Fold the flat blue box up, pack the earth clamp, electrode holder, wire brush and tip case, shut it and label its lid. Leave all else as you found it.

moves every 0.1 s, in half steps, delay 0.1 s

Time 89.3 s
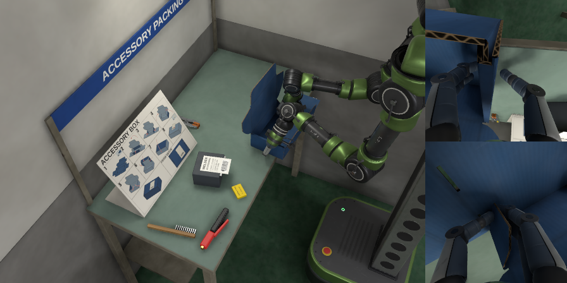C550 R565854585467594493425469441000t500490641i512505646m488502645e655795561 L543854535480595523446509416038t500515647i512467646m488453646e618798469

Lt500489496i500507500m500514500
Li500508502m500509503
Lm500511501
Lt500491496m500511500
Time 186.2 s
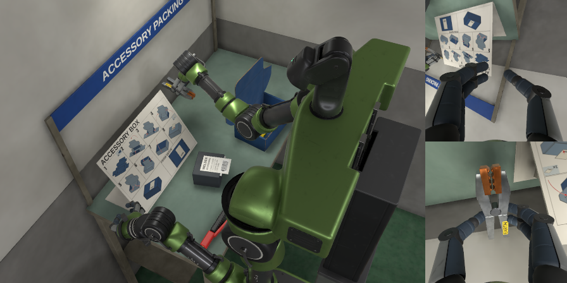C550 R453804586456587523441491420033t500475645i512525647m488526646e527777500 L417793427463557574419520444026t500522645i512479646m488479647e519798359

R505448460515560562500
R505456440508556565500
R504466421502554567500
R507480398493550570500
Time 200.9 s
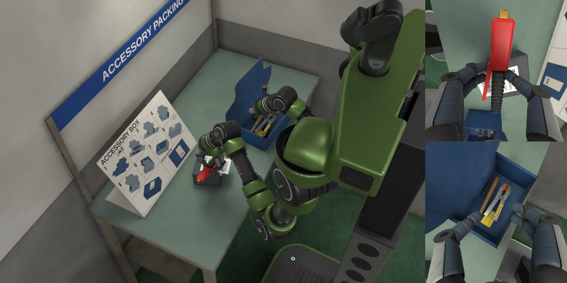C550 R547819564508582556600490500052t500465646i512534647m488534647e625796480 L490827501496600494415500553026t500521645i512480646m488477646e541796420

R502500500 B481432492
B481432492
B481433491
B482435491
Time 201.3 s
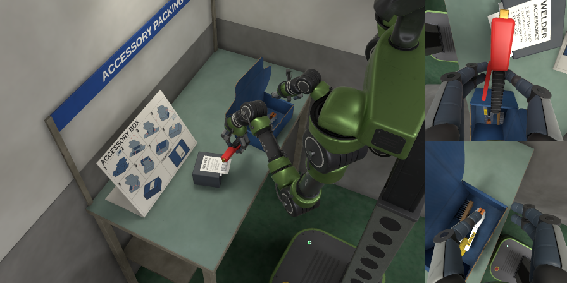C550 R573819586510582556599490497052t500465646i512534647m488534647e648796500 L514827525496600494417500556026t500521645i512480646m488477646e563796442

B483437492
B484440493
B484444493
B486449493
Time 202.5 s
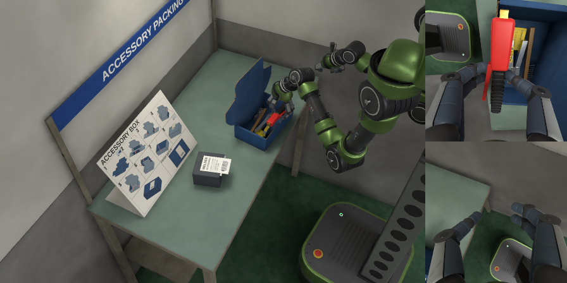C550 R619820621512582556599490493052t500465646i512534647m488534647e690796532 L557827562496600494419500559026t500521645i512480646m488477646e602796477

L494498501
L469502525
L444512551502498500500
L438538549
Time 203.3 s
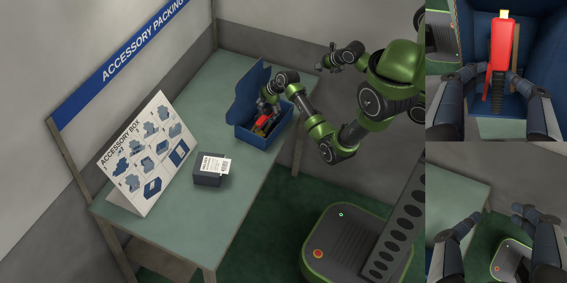C550 R618820621512582556599490493052t500465646i512534647m488534647e690796532 L544841570496600494419501559026t500521645i512480646m488477646e597793484

L493558493
L499534496
L500516498
hold
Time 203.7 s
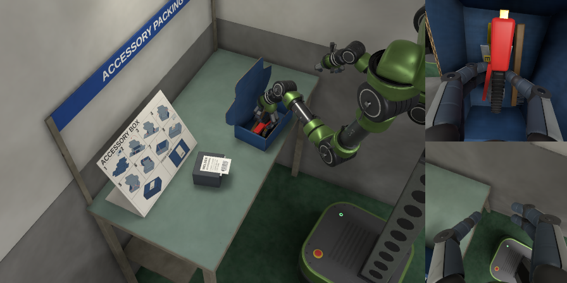C550 R618819621512582556599490493052t500465646i512534647m488534647e690796532 L543849569496600494419500559026t500521645i512480646m488477646e597794483

hold
R475494493499472496500t500496500i500504500m500504500 Lt500484495i500515495m500515496
R449490490497444493500t500495500 L502496498t500495499i500505499m500505499
R431488489499424492500t500496500 L506460501t500501500i500499500m500499500
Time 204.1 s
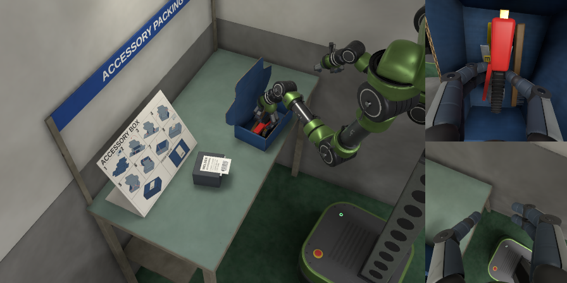C550 R615819620506582556599488506057t500463646i512536647m488536647e688797533 L543849569496600494419500559027t500522645i512480646m488477647e597794483

R427488488501418496500 L512422502502498498500t500502500i500498500m500498500
R429488487504418501500 L518394503511488496500t500502500i500497500m500497500
R433486488505422507500 L524398500518476491500t500503500i500496500m500496500
R455488490503444507500 L519432497516478491500t500509500i500490500m500492500
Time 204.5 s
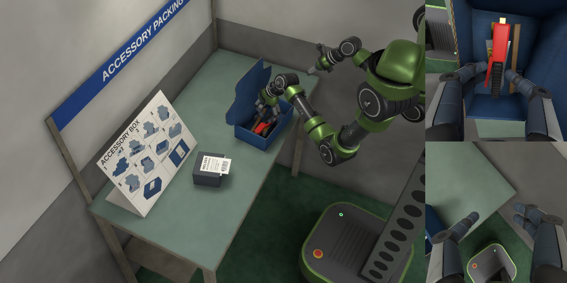C550 R602817618480581555585486551060t500461646i512538647m488537647e683798537 L546834570498600499416499554033t500525645i512476646m488474647e597794483

R476492496 Lm500494500
L502490498
hold
Lt500501500
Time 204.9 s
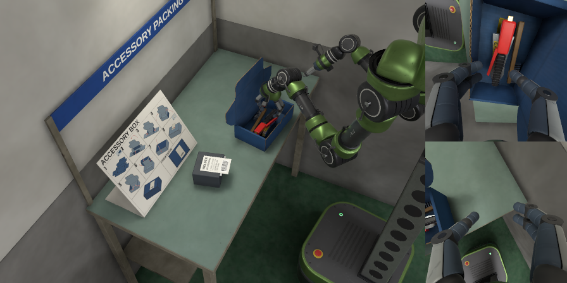C550 R598816618472581552578487562060t500461646i512538647m488537647e681798538 L547830570501600503413499549048t500533645i512468646m488468647e598794483

hold
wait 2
R505498497 L502498498
L504498499
hold
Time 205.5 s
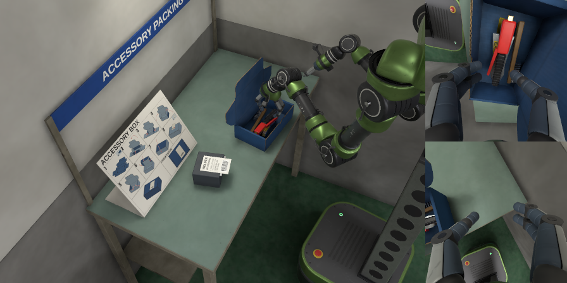C550 R599816618472581552578488562060t500461646i512538647m488537647e681798538 L547830570501600503413499549048t500533645i512468646m488468647e598794483

hold
hold
R479496494505474507500 L501492496512476490500t500503500i500497500m500497500
R455492492507446516500 L501484494526452478500t500511500i500489500m500489500
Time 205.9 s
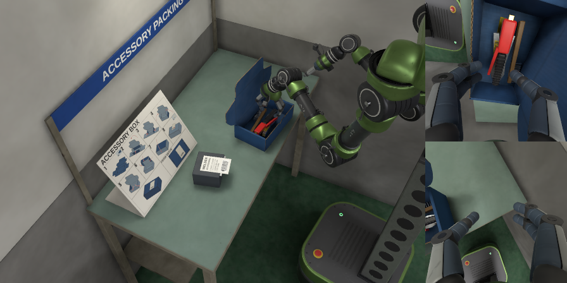C550 R598816617470580551576488564060t500461646i512538647m488537647e681798538 L548830570502600505412500547049t500534645i512467646m488467647e598794483

R437490490508428524500 L497470493540434473500
R432488491509424530500 L495460495544430472500
R432490491508426536500 L489454496544428472500i500497500
R434490492504428542500 L486452499544428472500
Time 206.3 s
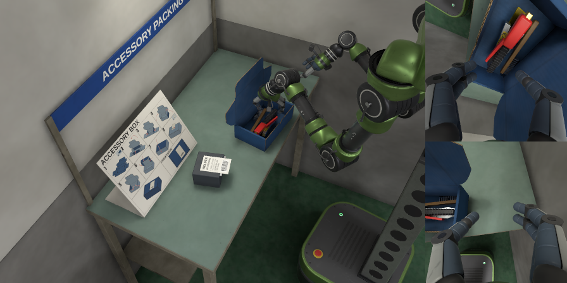C550 R586815616438571535543494590060t500461646i512538647m488537647e676799544 L547824570511594532401508509069t500544645i512457647m488458647e598795478

R436492494501430547500 L482452499544428472500
R440492495499438549500 L480452500544428472500
R458492496497458536500 L478450500542428471500
R478494496498478520500 L479450502542428469500
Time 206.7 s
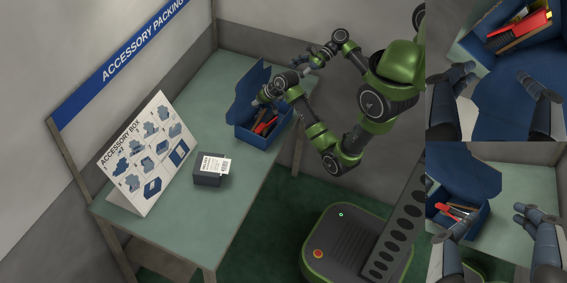C550 R575813614414551507508501600060t500461646i512538647m488537647e669798555 L543815571505581559408527471070t500544645i512457647m488457647e599796474

R494496497 L480448500542428469500
L480448500542428469500
L479448502542428469500
L479448504542428469500
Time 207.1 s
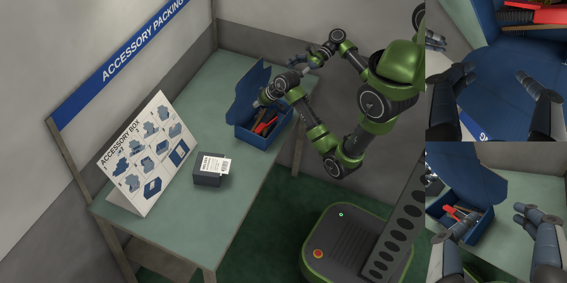C550 R574813614412548504505501600060t500461646i512538647m488537647e668798556 L539806572489563577434553447070t500544645i512457647m488457647e600797472

L479446506542428469500
L479444506542428469500
L479444506542428469500
L477444506542428469500
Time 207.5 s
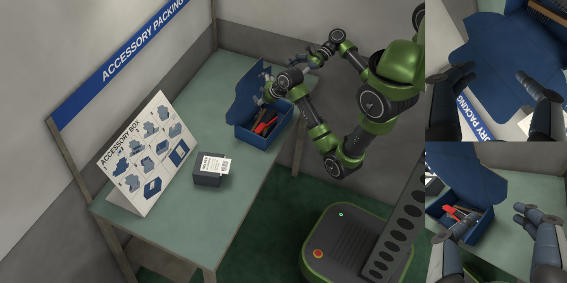C550 R574813614413548504505501600060t500461646i512538647m488537647e668798556 L535797573464547581471576442070t500544645i512457647m488457647e600797473

L477442506540428469500
L476442508540428469500
L476442510540428469500
L475450514538430468500
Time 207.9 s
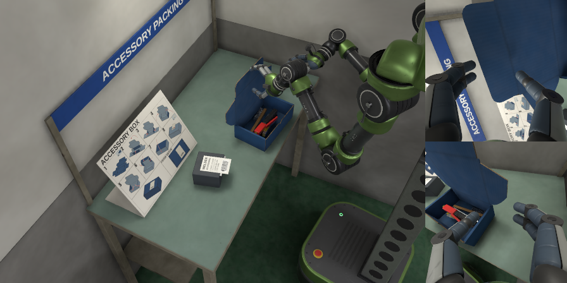C550 R574813614413548504505501600060t500461646i512538647m488537647e668798556 L530787575439537570508591459070t500544645i512457647m488457647e598795478

L469490527529442473500
L464530538518458479500
L474540532508476487500
hold
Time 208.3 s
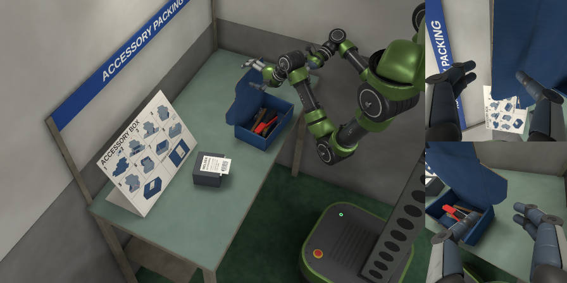C550 R574813614413548504505501600060t500461646i512538647m488537647e668798556 L524788580426538555530592477070t500544645i512457647m488457647e595792486

L497506504
hold
hold
hold
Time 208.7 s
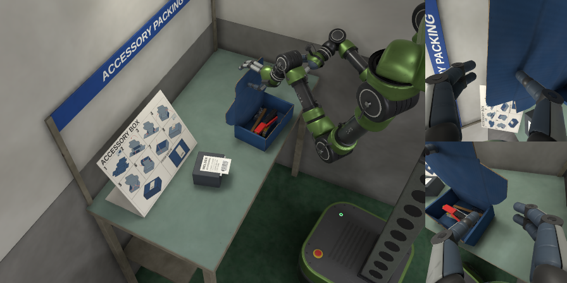C550 R574813614413548504505501600060t500461646i512538647m488537647e668798556 L524789581425538554531592478070t500544645i512457647m488457647e594792486

L503522496502500502500t500495500i500505500m500505500
L503540496503500505500
L507538495t500495500i500505500
L507516493t500495500i500505500m500505500
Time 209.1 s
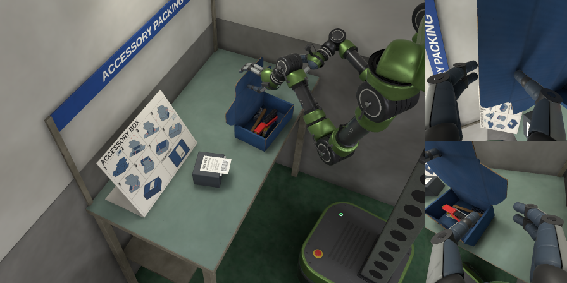C550 R574813614413548504505501600060t500461646i512538647m488537647e668798556 L524794581425537555530593478061t500539645i512461647m488461647e596793484

L512500490502500502500t500495500i500505500m500505500
L515494486t500495500i500505500m500505500
L517494485t500495500i500505500m500505500
L517494483t500495500i500505500m500505500
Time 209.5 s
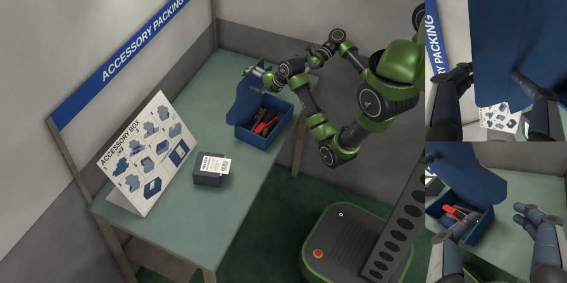C550 R574813614413548504505501600060t500461646i512538647m488537647e668798556 L526794579424536555529593479051t500534645i512466647m488466647e598794482

L519494483t500495500i500505500m500506500
L522496482502500500500t500495500i500505500m500506500
L524496480t500495500i500505500m500506500
L524496480t500495500i500505500m500501500
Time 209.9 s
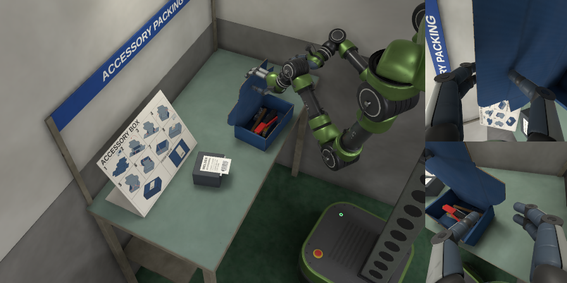C550 R574813614413548504505501600060t500461646i512538647m488537647e668798556 L530793576424535555528594480039t500528645i512471647m488472647e599795479

L522498480t500495500i500505500
L522498482t500495500i500502500
L524498482502500502500t500495500i500500499
L524500480t500495500i500499500
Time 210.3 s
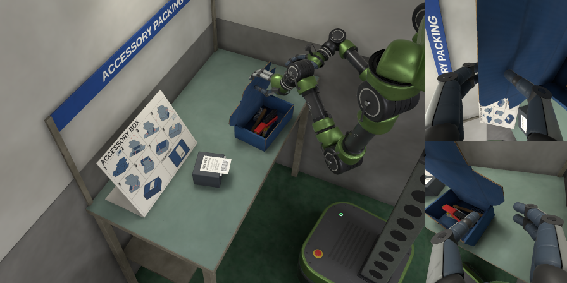C550 R574813614413548504505501600060t500461646i512538647m488537647e668798556 L533793574424535555528594480032t500522645i512474647m488472647e601796476

L526502478t500495500
L526500478t500495500
L526502478t500495500
L524504480t500495500
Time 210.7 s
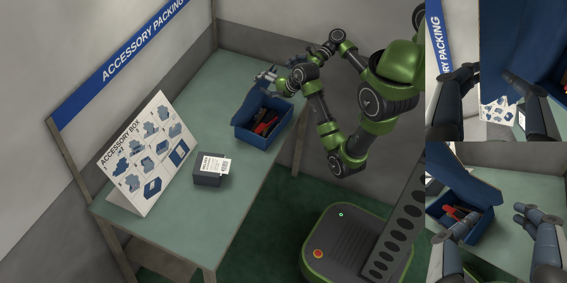C550 R574813614413548504505501600060t500461646i512538647m488537647e668798556 L538793570424534555528594480027t500516645i512472647m488472647e604797472

L524506480t500495500
L524510480t500495500
L524512480t500495500
L522512482t500495500
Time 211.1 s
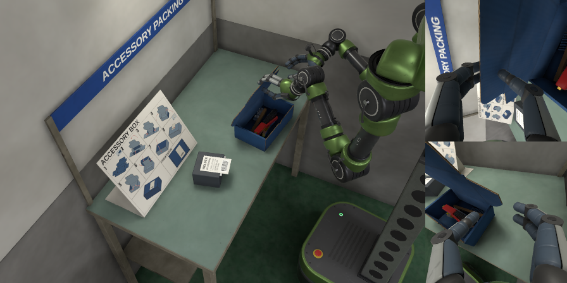C550 R574813614413548504505501600060t500461646i512538647m488537647e668798556 L542795568424534555528594480021t500510646i512472647m488471647e606798467

L522512482t500497500i500502500m500501500
L521514484t500496498i500506499m500505499
L515510486t500491495i500511497m500511497
Lt500486491i500516495m500515495
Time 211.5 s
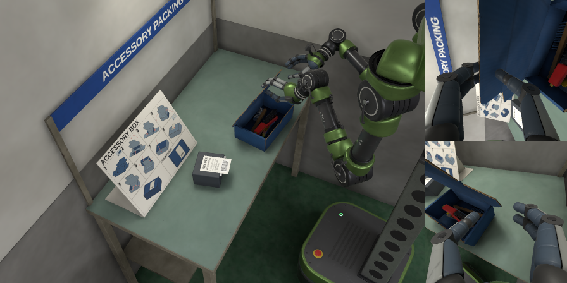C550 R574813614413548504505501600060t500461646i512538647m488537647e668798556 L545797565424534555528594480012t500504644i512475647m488475646e607798464

L500504498t500487492i500514495m500513496
L498510502502500502500t500490495i500512497m500511497
L496516501506500509500t500493497
L496524501512500514500i500511497
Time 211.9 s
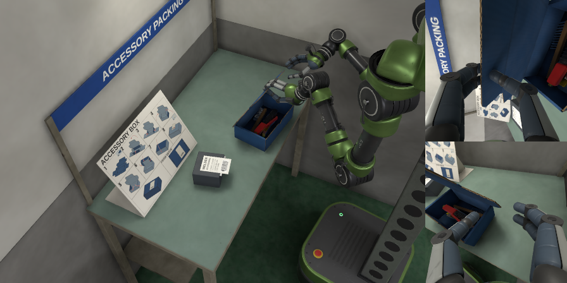C550 R574813614413548504505501600060t500461646i512538647m488537647e668798556 L545798565423532556526595481000t500496639i512480645m488480645e608798462

L495534503514500521500i500513496m500512497
L491540504518500526500t500497500i500514495m500514496
L489546506521500528500t500500501i500516494m500515495
L484550507523502531500
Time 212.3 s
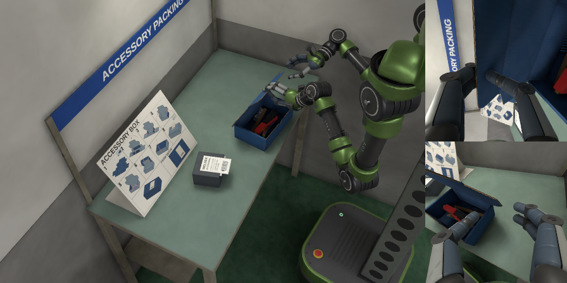C550 R574813614412548504505501600060t500461646i512538647m488537647e668798556 L544802566420514558512599492000t500492637i512478646m488478646e610798455

L482550511524500533500t500502502i500517494m500516494
L482550511524500535500
L479548512526500535500t500501502m500515495
L479548514526502535500i500515495
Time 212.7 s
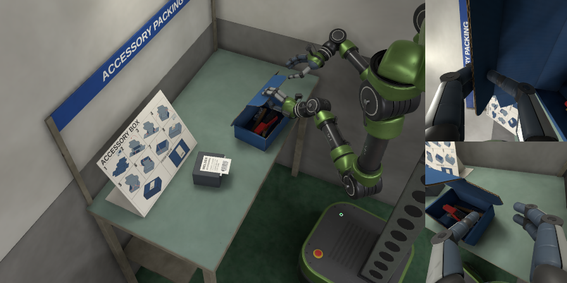C550 R574813614412548504505501600060t500461646i512538647m488537647e668798556 L541808568419489558491599507000t500495639i512480645m488480645e611798451

L477542514526502535500t500498500m500513496
L481536513523502531500t500496498i500513495m500512496
L488526508516502521500
hold
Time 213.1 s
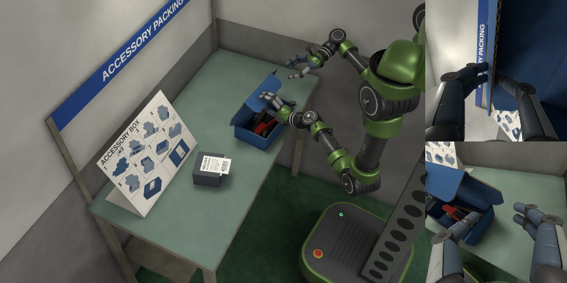C550 R574813614413548504505501600060t500461646i512538647m488537647e668798556 L538813570424465555472594520000t500497641i512480645m488480645e610799455

L500508500
hold
L500504500
hold
L500502498497500495500t500497498i500507498m500506498
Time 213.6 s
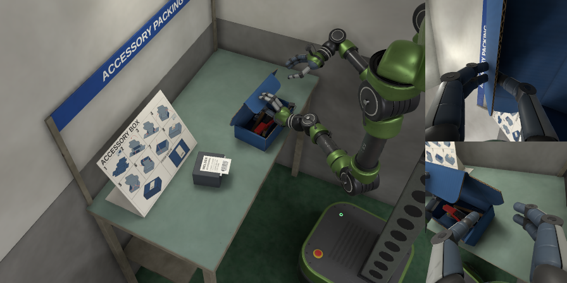C550 R574813614413548504505501600060t500461646i512538647m488537647e668798556 L538813570425463555471593522000t500498641i512481645m488480645e610799455

L505496495493500493500t500501500i500501500m500501500
L508488491487500483500t500501500i500499500m500499500
L510478490480498474500t500503500i500498500m500498500
L512470488476500467500t500504500i500497499m500497499
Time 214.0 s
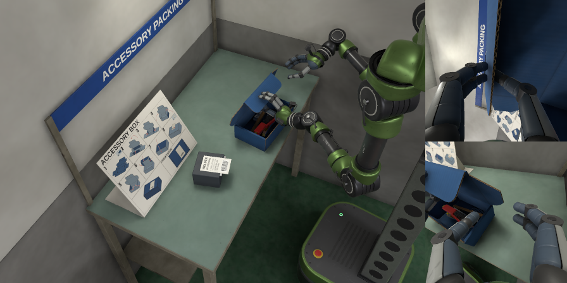C550 R574813614413548504505501600060t500461646i512538647m488537647e668798556 L539812569422473556478596516005t500499641i512477646m488477646e611798453

L517462487472500464500t500514502i500493500m500493500
L526458482474502465500t500527503i500483500m500482500
L537454474476502467500t500529504i500474500m500473500
R498498500502500500500 L533460453487502461500t500526502i500482500m500482500
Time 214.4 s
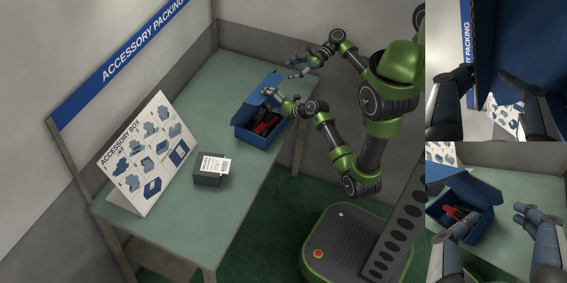C550 R574813614413548504505501600060t500461646i512538647m488537647e668798556 L542806567419499559499600500044t500523645i512462646m488461646e611798451

R494500501504500503500 L516474426500500445500i500492500m500494500
R489500504505500505500 L489490404515496432500t500509500i500502500m500503500
R485502505505500507500 L468502398524492423500i500505501m500506501
R483502505505500507500 L447510405531488422500i500507500m500507500
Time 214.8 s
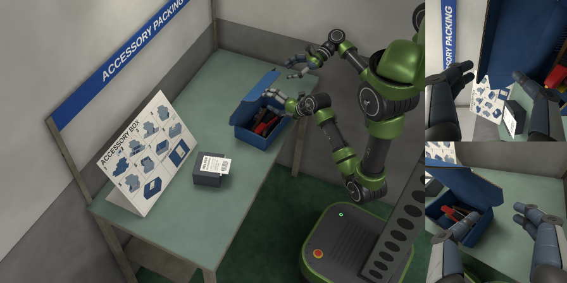C550 R572813615411546505505499600060t500461646i512538647m488537647e668798557 L543804553423526559535593505066t500538646i512455646m488456646e616798445

R483502505505500507500 L430516416535488423500i500507500m500506500
R485502505505500507500 L417522432538490426500m500504500
R484502507505500507500 L406526446544492429500
R484500507505502507500 L398526467547498432500
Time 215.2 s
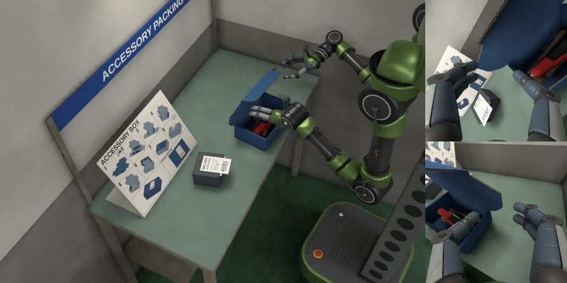C550 R569814616410542506505497600060t500461646i512538647m488537647e667797558 L530808540436545562571565527060t500539646i512461647m488461646e618798450

R485502505505502505500 L397526485553504435500
R485502505505500505500 L400524502554510437500
R485502505505500505500 L406522513556514439500
R487500504505500505500 L424514512546512452500
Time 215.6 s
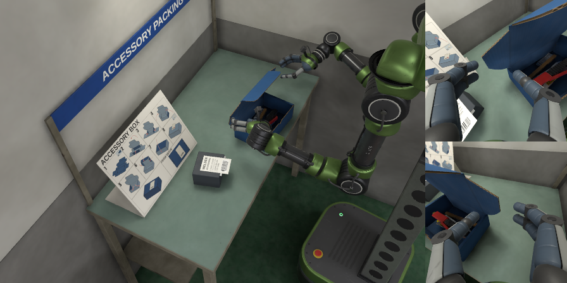C550 R566814617408539507506494600060t500461646i512538647m488537647e666797559 L513813539457543579590523537060t500539646i512462647m488462646e601798459

L456506508530508471500
R500498500502500502500
hold
R504498499
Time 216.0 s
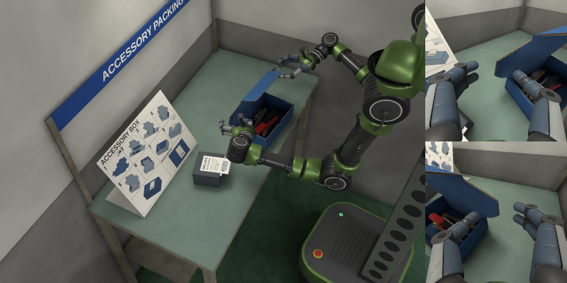C550 R565814618408538508506493600060t500461646i512538647m488537647e666797559 L507814541465537586593506535060t500539646i512462647m488462646e593797461

hold
hold
hold
R500498500 L500500500
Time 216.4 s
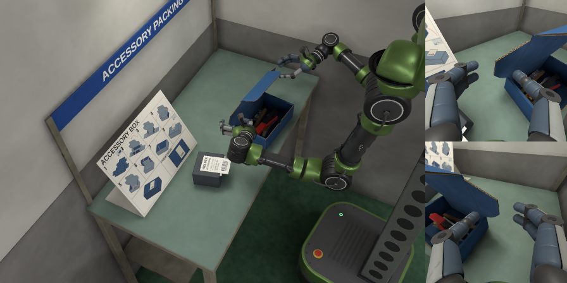C550 R565814618408538508506493600060t500461646i512538647m488537647e666797559 L507814541465537586593506536060t500539646i512462647m488462646e593797461

R500498500
hold
hold
R484498501503498505500t500505500i500495500m500495500 L496498511503502505500t500495500i500505500m500505500
R467498502506496509500 L494498523506502509500
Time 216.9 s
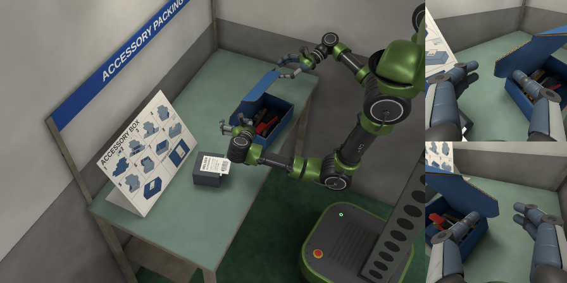C550 R564814618407537508506492600058t500462646i512537647m488537647e665797560 L507814541465537586593507535059t500538646i512463647m488462646e593797462

R459498492506494509500t500505500i500495500m500495500 L502498535506504509500t500495500i500505500m500505500
R463498481505494505500t500505500i500495500m500495500 L511498537503504507500t500495500i500505500m500505500
R476496477t500505500i500495500m500495500 L517498530t500495500i500505500m500505500
R487496481t500505500i500494500m500495500 L513496519500502500500t500495500i500505500m500505500
